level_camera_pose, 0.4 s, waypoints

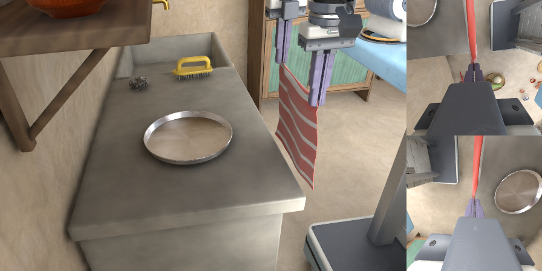R 173 276 722, 1 100 0, -100 1 -9, 2. L 193 277 509, 1 100 0, 100 -1 9, 2. Camera 511, -3 56 83, 100 6 0
R543569431501600500400501491002 L548569377501600500600499509002

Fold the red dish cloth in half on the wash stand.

R532577429500600500401500490003 L537577376500600500599500510003
